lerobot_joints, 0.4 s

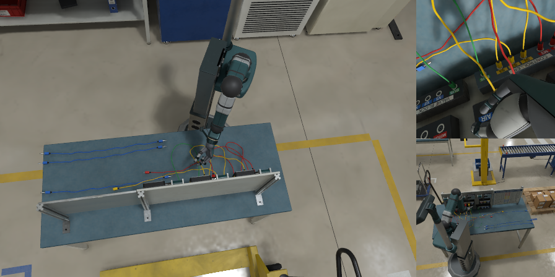R joints 93 50 129 -52 -132, 3 -520 1125, -49 -86 -15, 58 -19 -79, 9, tips 15 30 124, 16 64 126, 6 43 75. Torso joints 936. Base. Camera 34 -1060 2802, -1 39 -92, 95 29 11
{"j1.pos": 92.6, "j2.pos": 49.7, "j3.pos": 129.1, "j4.pos": -52.3, "j5.pos": -131.9, "grip.pos": 9, "thumb_x.pos": 15.4, "thumb_y.pos": 29.7, "thumb_z.pos": 124.5, "index_x.pos": 15.7, "index_y.pos": 64.2, "index_z.pos": 125.7, "middle_x.pos": 6.4, "middle_y.pos": 43.3, "middle_z.pos": 74.6, "t1.pos": 936.1, "forward.pos": 0.0, "left.pos": 0.0, "turn_left.pos": 0.0}

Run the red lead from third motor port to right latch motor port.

{"j1.pos": 92.5, "j2.pos": 49.8, "j3.pos": 129.0, "j4.pos": -52.2, "j5.pos": -131.9, "grip.pos": 9, "thumb_x.pos": 15.5, "thumb_y.pos": 29.7, "thumb_z.pos": 124.5, "index_x.pos": 15.5, "index_y.pos": 64.6, "index_z.pos": 125.8, "middle_x.pos": 6.2, "middle_y.pos": 43.2, "middle_z.pos": 74.0, "t1.pos": 936.1, "forward.pos": -61.8, "left.pos": -2.4, "turn_left.pos": 4.7}
